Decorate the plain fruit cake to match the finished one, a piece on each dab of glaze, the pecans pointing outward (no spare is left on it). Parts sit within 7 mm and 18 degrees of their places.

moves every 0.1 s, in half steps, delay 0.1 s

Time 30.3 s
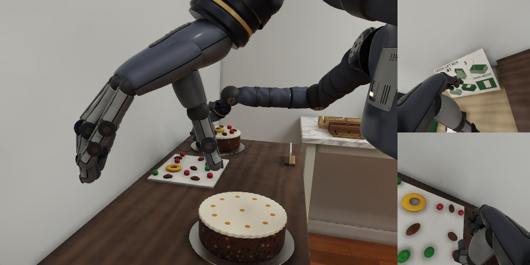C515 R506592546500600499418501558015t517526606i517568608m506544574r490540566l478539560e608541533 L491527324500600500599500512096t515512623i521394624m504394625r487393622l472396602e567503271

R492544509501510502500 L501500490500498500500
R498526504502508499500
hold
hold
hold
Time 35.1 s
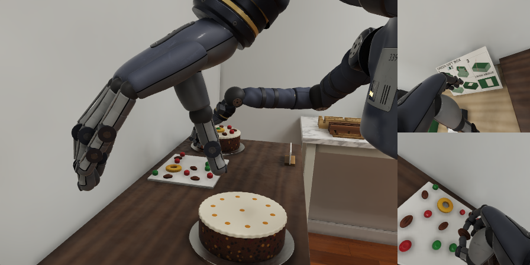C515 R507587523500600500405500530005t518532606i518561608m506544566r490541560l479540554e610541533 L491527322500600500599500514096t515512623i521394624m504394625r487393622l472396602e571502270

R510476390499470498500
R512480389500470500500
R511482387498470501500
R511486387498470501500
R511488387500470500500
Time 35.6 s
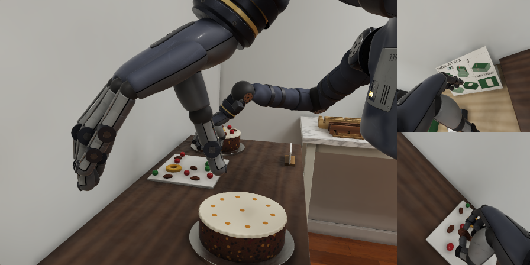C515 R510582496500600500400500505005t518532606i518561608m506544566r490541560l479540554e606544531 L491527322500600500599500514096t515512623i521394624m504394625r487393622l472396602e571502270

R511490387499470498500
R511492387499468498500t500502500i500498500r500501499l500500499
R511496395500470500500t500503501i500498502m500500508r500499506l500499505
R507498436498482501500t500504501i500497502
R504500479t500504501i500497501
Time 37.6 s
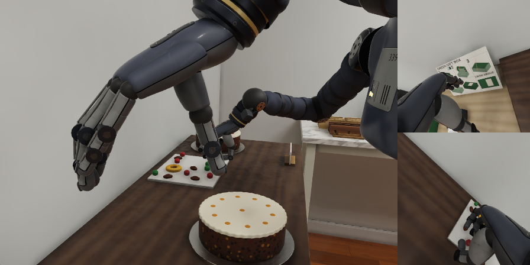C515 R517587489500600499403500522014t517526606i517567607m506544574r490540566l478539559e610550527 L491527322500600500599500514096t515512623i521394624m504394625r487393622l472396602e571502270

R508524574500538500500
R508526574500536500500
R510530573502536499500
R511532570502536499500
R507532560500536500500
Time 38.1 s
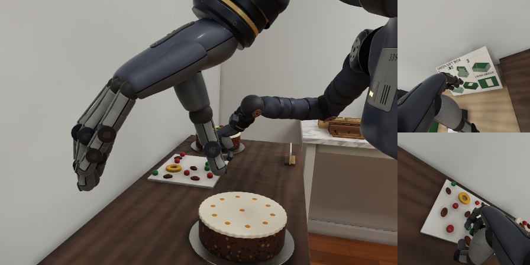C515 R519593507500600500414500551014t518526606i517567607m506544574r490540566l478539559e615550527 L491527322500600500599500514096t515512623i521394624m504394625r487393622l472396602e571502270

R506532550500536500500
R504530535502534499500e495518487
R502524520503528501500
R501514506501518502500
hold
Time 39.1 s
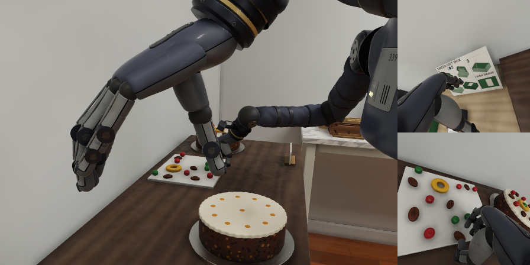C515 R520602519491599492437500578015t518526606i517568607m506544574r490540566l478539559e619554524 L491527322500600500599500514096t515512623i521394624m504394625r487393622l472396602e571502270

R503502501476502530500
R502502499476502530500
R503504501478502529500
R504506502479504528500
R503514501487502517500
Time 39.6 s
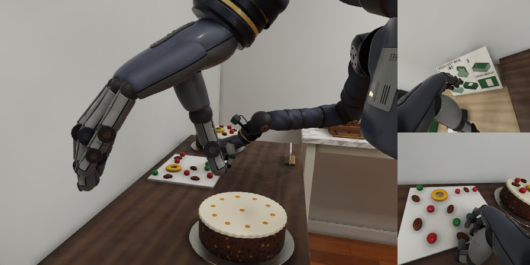C515 R520602519465590473439500579015t518526606i517568607m506544574r490540566l478539559e632553522 L491527322500600500599500514096t515512623i521394624m504394625r487393622l472396602e571502270

R501522502
R498524501
R498520501
R500512500
R502506499
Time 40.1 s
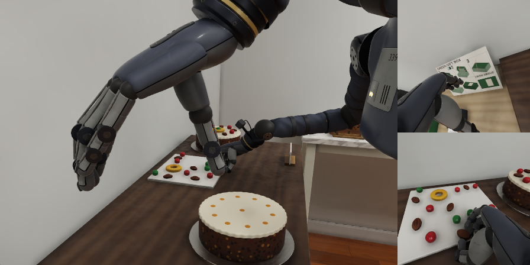C515 R520607519458585468440500580015t518526606i517568607m506544574r490540566l478539559e635555519 L491527322500600500599500514096t515512623i521394624m504394625r487393622l472396602e571502270

hold
hold
hold
Rt500505500i500495500
hold
hold
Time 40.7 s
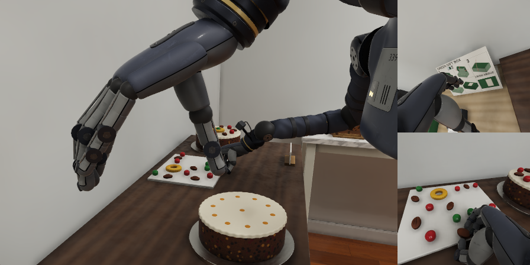C515 R520608519458585468440500580010t518529606i517565607m506544574r490540566l478539559e635556519 L491527322500600500599500514096t515512623i521394624m504394625r487393622l472396602e571502270

Ri501495500
hold
Rt500497500i500499500
Rt500500499i500499499m500500498r500501498l501500499
Ri500500499m500500497r500500497l501500498
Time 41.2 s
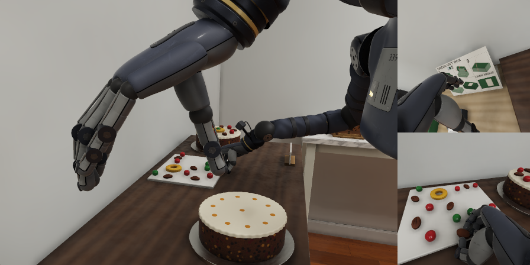C515 R520608519458585468440500580009t517529606i518562608m506544574r490540565l479539559e635556519 L491527322500600500599500514096t515512623i521394624m504394625r487393622l472396602e571502270

R500498500501502502500t500502499i500498499m500500497l501500497
R500490500t500502500m500500497r500500497e502496503
R496480505504496495500t500501500m500500497l500501498
R488470511511484487500i500498500
R485470513517478481500t500501500i500497500r500501499
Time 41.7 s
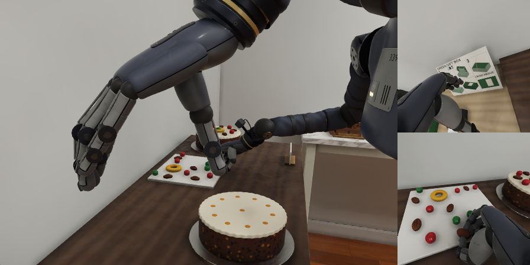C515 R519605519460587470438500579007t517531606i518562607m507544569r490540562l479540556e635554520 L491527322500600500599500514096t515512623i521394624m504394625r487393622l472396602e571502270

R484476516520476479500
R485480518520476479500t500502500
R485482518521476481500
R486484515521476481500
R486486515524476482500
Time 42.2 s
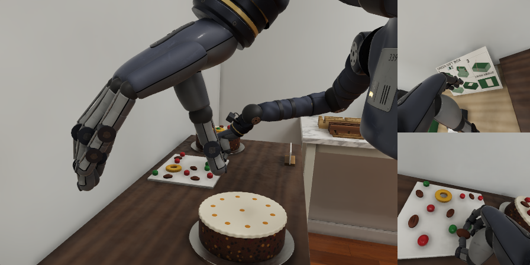C515 R516599525486597482421500561007t517531607i518561608m507544568r490541561l479540555e622542532 L491527322500600500599500514096t515512623i521394624m504394625r487393622l472396602e571502270

R484488516525474483500
R484490516526476485500
R486492515524476486500
R486494515525476488500
R486494515526476489500
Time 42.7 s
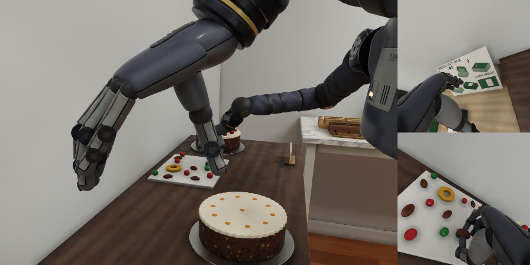C515 R512597530501600504409500541007t517531607i518561608m507544568r490541561l479540555e613540533 L491527322500600500599500514096t515512623i521394624m504394625r487393622l472396602e571502270

R485494513526476489500
R486496515527476491500
R484496516528476493500
R486498515529476495500
R485500513529476495500
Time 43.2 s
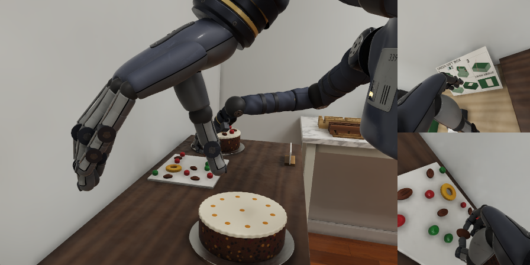C515 R509596535506595531402499520007t517531607i518561608m507544568r490541561l479540555e608540533 L491527322500600500599500514096t515512623i521394624m504394625r487393622l472396602e571502270

R485502513528476496500
R486502515529476497500
R486504515530476499500
R486506515529476502500
R487508514529476502500
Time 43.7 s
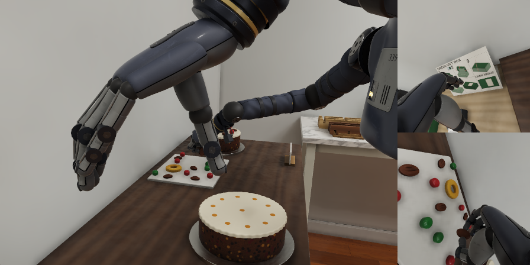C515 R505596539499585553400500499007t517531607i518561608m507544568r490541561l479540555e606540533 L491527322500600500599500514096t515512623i521394624m504394625r487393622l472396602e571502270

R487510514529476502500
R486510515528476505500
R486512515529476506500
R487518514529476506500
R486524515528476509500
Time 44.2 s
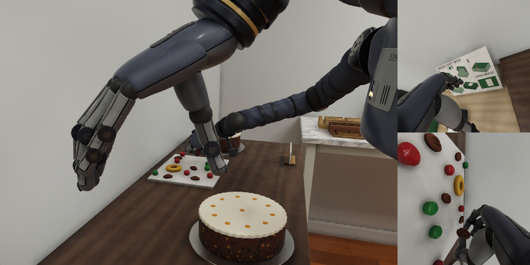C515 R500598544483567572403500477007t517531607i518561608m507544568r490541561l479540555e607542532 L491527322500600500599500514096t515512623i521394624m504394625r487393622l472396602e571502270

R491526512521480509500
R496524505
R499518498503498501500
R501508495
R503502494
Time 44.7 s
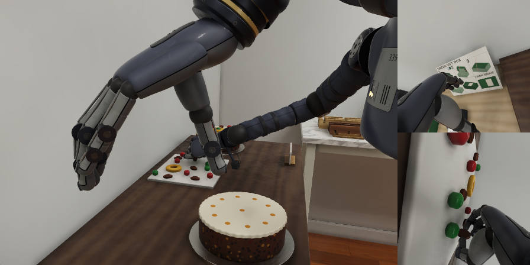C515 R498604546472557577406500466007t517531607i518561608m507544568r490541561l479540555e608546529 L491527322500600500599500514096t515512623i521394624m504394625r487393622l472396602e571502270

R505504493
R503506494
Rt501503499i501497499
hold
hold
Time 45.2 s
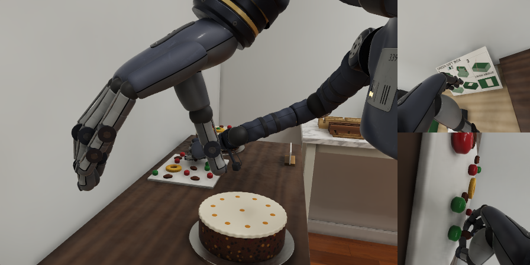C515 R499604545472557577406500466006t517531607i518560608m507544568r490541561l479540555e608547529 L491527322500600500599500514096t515512623i521394624m504394625r487393622l472396602e571502270

R501500495499500498500t500501499i500499499
R504500491499498498500t499500500i499500500
R505500488t500498500i500502500
R505500488t500496500i500503500
R503498489t500495500i500505500
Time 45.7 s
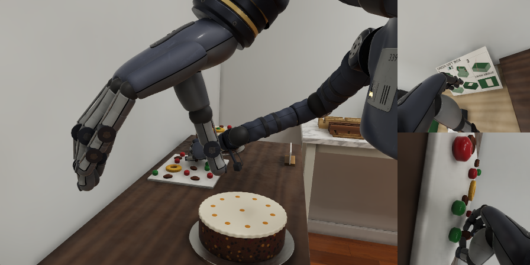C515 R500605542472558577406500465008t517530607i518562608m506544568r490541561l479540555e609547529 L491527322500600500599500514096t515512623i521394624m504394625r487393622l472396602e571502270

R503498494497500499500t499493500i498509500m500500502r500500502l500500501
R502492496485500495500m500500504r500499503l500500502
R500486500473500490500i499505500m500500504
R498484501467500487500t500499500m500500503r500500502l500500502
R501488502464500486500m500500502r500500502
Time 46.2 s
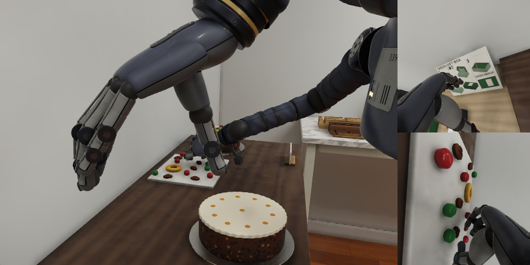C515 R500603541476571566406500465020t516523607i517571608m506543573r490540564l479540557e608541533 L491527322500600500599500514096t515512623i521394624m504394625r487393622l472396602e571502270

R501490502464500486500
R499490503465500488500l500499501
R498492501465500488500
R501494502464500486500
R501494502464502486500l501500501
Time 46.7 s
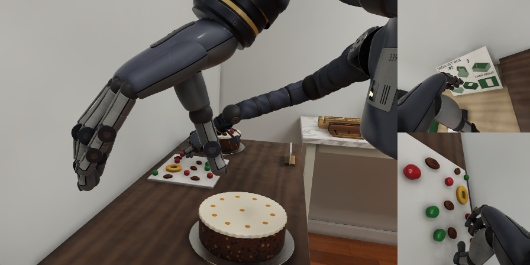C515 R500601540486590540406501465020t517523607i517571608m506543574r491540565l478539559e604531537 L491527322500600500599500514096t515512623i521394624m504394625r487393622l472396602e571502270

R501496502464502486500
R499498498465500488500
R499498498465500488500
R500500500465500488500
R500504500465500488500
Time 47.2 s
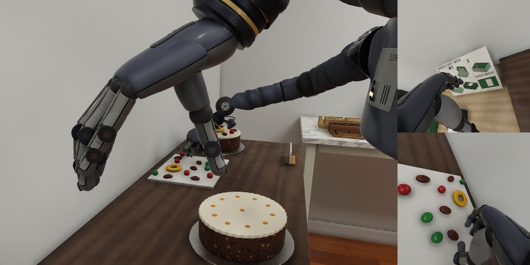C515 R501601540496599513406501466020t517523607i517571608m506543574r491540566l479540560e600530537 L491527322500600500599500514096t515512623i521394624m504394625r487393622l472396602e571502270

R499502498477500492500
hold
R500500500
hold
R502500499t501504500i501497500
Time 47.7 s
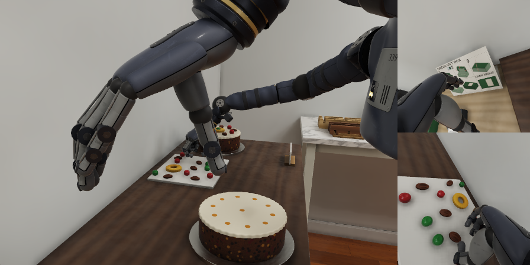C515 R501602539500600500406500466020t517523607i517571608m506543574r491540566l479540560e597532535 L491527322500600500599500514096t515512623i521394624m504394625r487393622l472396602e571502270

R507496496501498502500t500503499i500498499l500500499
R511492496501496502500t500503500i500497500l500499500
R511498496500494500500t500501499
R507508496500494500500t500501500
Ri500498499
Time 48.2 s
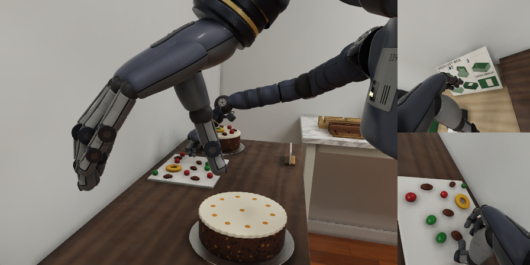C515 R503601538500600500407500463015t517526606i517568608m506543574r491540566l479539560e599531536 L491527322500600500599500514096t515512623i521394624m504394625r487393622l472396602e571502270

Ri500500501
Ri500501500
Ri500501500
R500502500
R500512500500498500500e495500499
R500524500500496500500
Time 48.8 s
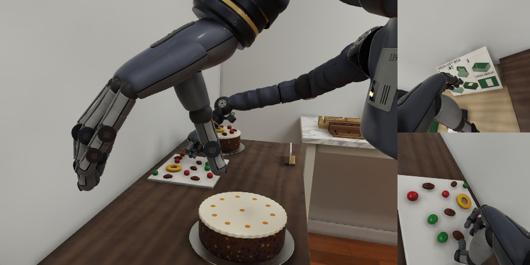C515 R503602538500600500408500462014t517527606i517568607m506543574r491540566l479539560e598532535 L491527322500600500599500514096t515512623i521394624m504394625r487393622l472396602e571502270

R498526501
R500522500
R500514500
R501508502
R500504500
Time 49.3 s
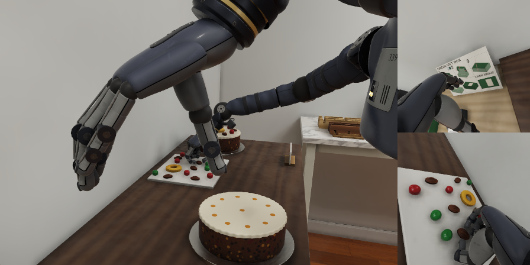C515 R502608538500600500408500460014t517527606i517568607m506543574r491540566l479539560e597534534 L491527322500600500599500514096t515512623i521394624m504394625r487393622l472396602e571502270

hold
hold
hold
Rt501505500i501496500
hold
Ri500496500
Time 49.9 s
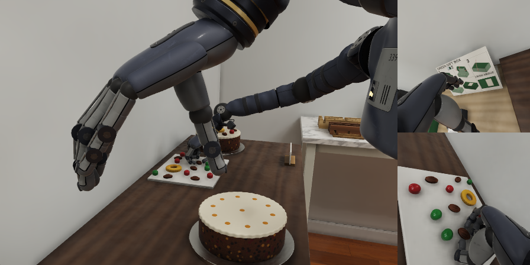C515 R502608538500600500408500460011t517529606i518566607m506543574r491540566l479539560e596535534 L491527322500600500599500514096t515512623i521394624m504394625r487393622l472396602e571502270

Ri500496501
Ri500496501
Ri500500501
Rt500500499i500499499l500501499
Ri500498498m500500497r500500497l500500498
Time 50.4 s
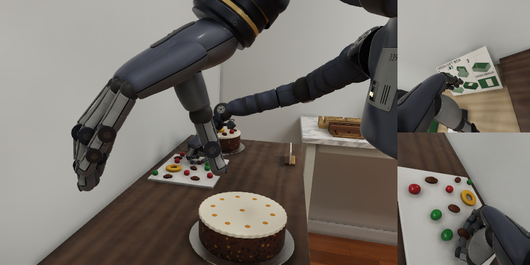C515 R502608538500600500408500460007t518531606i518562608m506543574r491540566l479539559e596535534 L491527322500600500599500514096t515512623i521394624m504394625r487393622l472396602e571502270

R500496500500498500500t500502499i500496499l500500497
R502486499t500503499m500500497l500500497
R500472493500494500500m500500497r499500497
R501460486502488499500m500500497l500501498
R501450469500480500500r500501498
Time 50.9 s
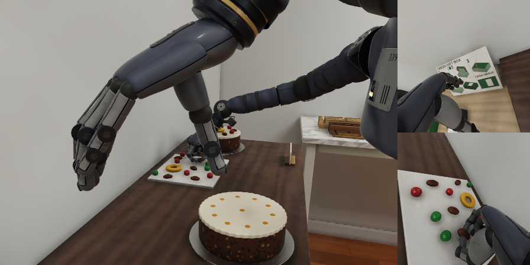C515 R503604537500600500410500457006t518532606i518561608m507544569r490540561l479539556e597533534 L491527322500600500599500514096t515512623i521394624m504394625r487393622l472396602e571502270

R503444450500474500500
R505446428500470500500
R506450411499470498500i501496498m500500499
R506456399499470498500r499501499l500501499
R506464395499470498500e488492500
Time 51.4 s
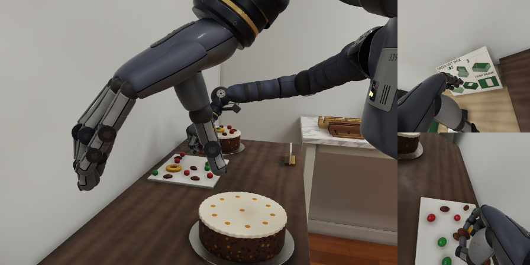C515 R504590519500600501423500436005t518532606i518561608m507544567r490541560l478540555e598529536 L491527322500600500599500514096t515512623i521394624m504394625r487393622l472396602e571502270

R505470393500470500500m500501499
R507474392500470500500
R509480391497468499500
R508484389497468499500
R506486390500470500500
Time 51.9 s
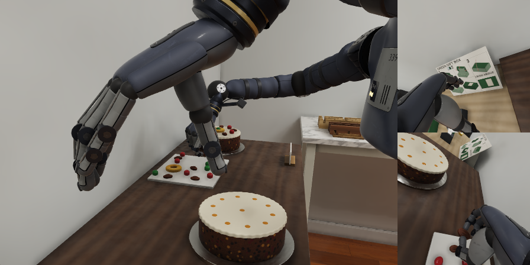C515 R505583490500600500445500417006t518532606i518561608m507544566r490542559l478541554e593530535 L491527322500600500599500514096t515512623i521394624m504394625r487393622l472396602e571502270

R506488390500470500500
R506488390500470500500e446514471
R508492389499470498500
R508494389499470498500
R508496389498470501500
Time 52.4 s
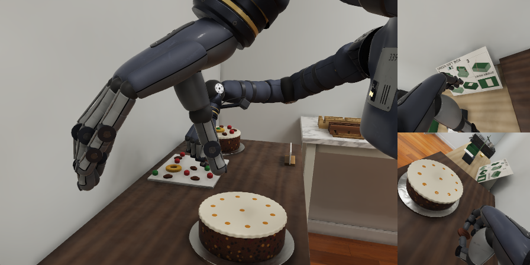C515 R507580461500600501470501405006t518532606i518561608m507544566r490542559l478541554e579534527 L491527322500600500599500514096t515512623i521394624m504394625r487393622l472396602e571502270

R508498389498470501500
R508500389500470500500
R507504388500470500500
R508506389500470500500e438510429
R507510397500470500500
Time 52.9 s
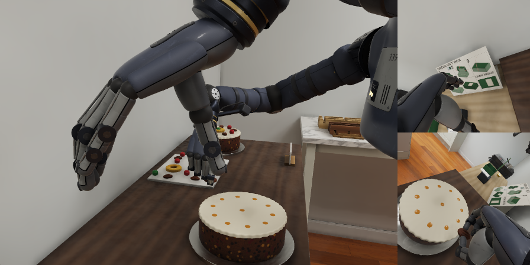C515 R509581430500600501498501400006t518532606i518561608m507544566r490542559l478541554e563540512 L491527322500600500599500514096t515512623i521394624m504394625r487393622l472396602e571502270

R507512408500470500500
R506516430498472501500
R503518454498476501500
R502516476500484500500
R502506492500492500500
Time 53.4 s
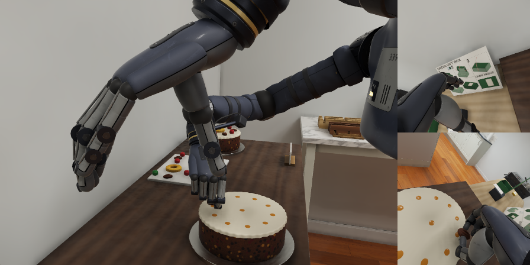C515 R510585411500600501523501403006t518532606i518561608m507544566r490542559l478541554e551542495 L491527322500600500599500514096t515512623i521394624m504394625r487393622l472396602e571502270

hold
hold
R500500500
R500506500500496500500
R502518499500490500500
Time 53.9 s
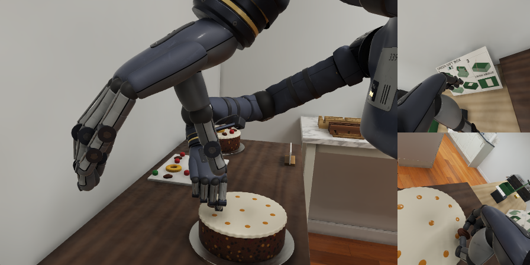C515 R510585411500600501525501403006t518532606i518561608m507544566r490542559l478541554e550543493 L491527322500600500599500514096t515512623i521394624m504394625r487393622l472396602e571502270

R502524499500488500500
R502524499500492500500
R500518500500496500500
R501514502
hold
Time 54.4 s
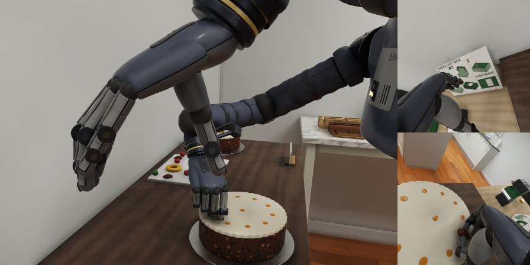C515 R510591410500600500532500405006t518532606i518561608m507544566r490542559l478541554e551545491 L491527322500600500599500514096t515512623i521394624m504394625r487393622l472396602e571502270

hold
R500502500
hold
hold
R498502501t500501500i500498499
R498504501t499500500i500499500
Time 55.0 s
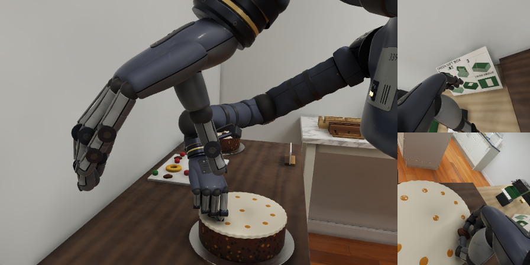C515 R510591410500600500532500405006t518532606i518561608m507544566r490542559l478541554e551545491 L491527322500600500599500514096t515512623i521394624m504394625r487393622l472396602e571502270

R500502500t500498500i500501500
R500500500t500497501i500503500
R501494502t500496500i500505500
R499486503500502500500t500495500i499506500m500500502r500500502l500500501
R500470507500506500500t500497499m500499505r500498503l501498503
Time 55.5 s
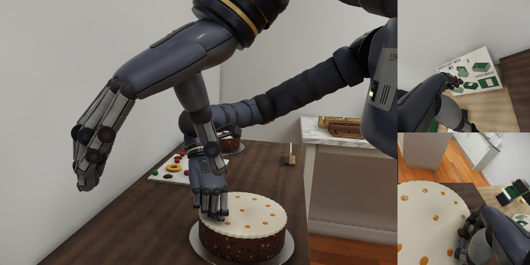C515 R510590411500600500532500405013t518527607i518566608m507544567r490542560l478541554e551544492 L491527322500600500599500514096t515512623i521394624m504394625r487393622l472396602e571502270

R498458517500508500500m500499505r500499505l501499503
R495450540500512500500m500499505r500499504l501499503
R490450563500516500500
R488464588500518500500m500500502r500500502l500500502e527476567
R487482605500516500500e538478573
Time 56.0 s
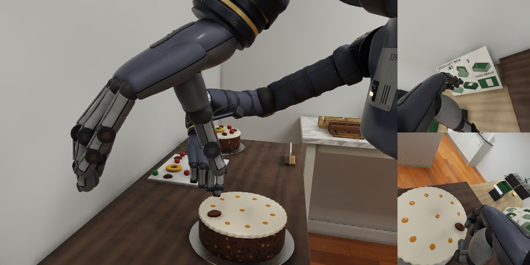C515 R509579421500600500521501402015t518526606i517568608m507543573r490540565l479539558e552541499 L491527322500600500599500514096t515512623i521394624m504394625r487393622l472396602e571502270

R484498613500516500500l500500501
R484508613500516500500
R485516610499516498500
R485522610500516500500
R486528607500518500500
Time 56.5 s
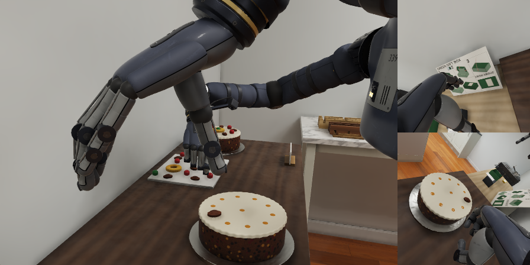C515 R505580451500600500506500400015t518526606i517568608m507543574r490540566l478539559e564537516 L491527322500600500599500514096t515512623i521394624m504394625r487393622l472396602e570502270

R486532607502518499500
R486534607502516499500e534492527
R487538605500516500500e529492522
R486542603500516500500
R486546600500516500500
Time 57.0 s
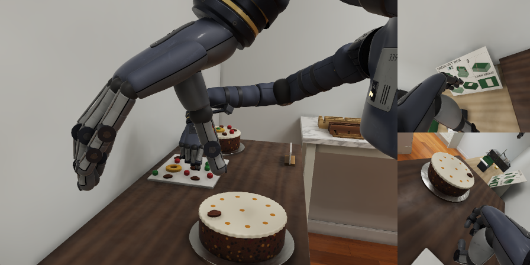C515 R501591482500600500489500401015t518526606i517568608m507543574r490540566l478539559e576536525 L491527322500600500599500514096t515512623i521394624m504394625r487393622l472396602e571502270

R488546588501516502500
R491542572503516501500
R494536550503516501500
R495530528500512500500
R498516513500506500500
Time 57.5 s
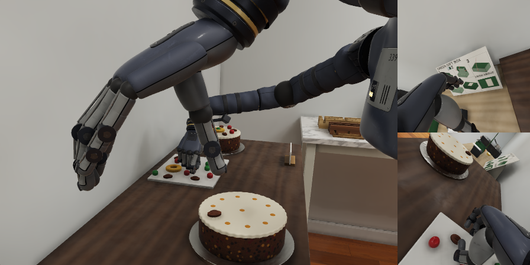C515 R499601499500600500476500403015t518526606i517568608m507543574r490540566l478539559e578538525 L491527322500600500599500514096t515512623i521394624m504394625r487393622l472396602e571502270

R499506503
hold
hold
R502510499500498500500
R502522499500496500500
R502526499
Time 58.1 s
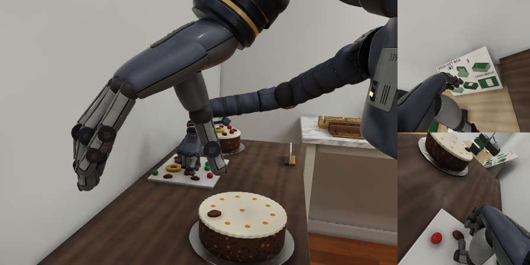C515 R499604500500600500475500403015t518526606i517568608m507543574r490540566l478539559e577539524 L491527322500600500599500514096t515512623i521394624m504394625r487393622l472396602e571502270

R501522502
R501516502
R500510500
hold
hold
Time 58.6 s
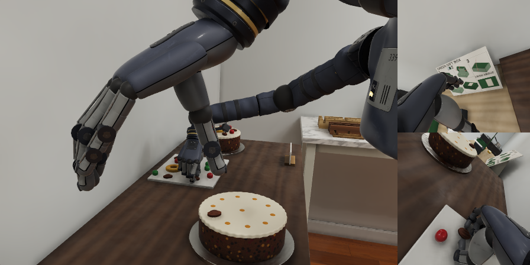C515 R499608500500600500476500403015t518526606i517568607m507543574r490540566l478539559e577541523 L491527322500600500599500514096t515512623i521394624m504394625r487393622l472396602e571502270

hold
Rt500505501i501496501
hold
Rt500504500i500495500
Rt500502500i500495500
Ri500495500
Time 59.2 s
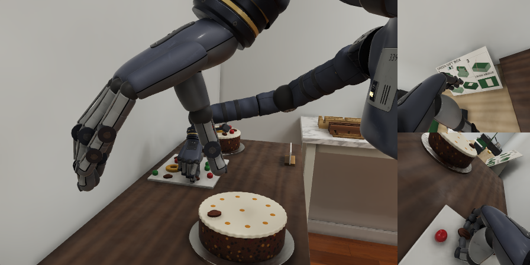C515 R499608500500600500476500403007t518531607i518562608m507543574r490540566l478539559e577541523 L491527322500600500599500514096t515512623i521394624m504394625r487393622l472396602e571502270

Rt500499500i500500501
Rt500500499i500499499r500500499
Rt500501498m500500497r500500497l501500497
R500496500500498500500t500503499i500496499
R502486499t500503499m500500497r500500497
R501472495m500500497r500500497l500500498
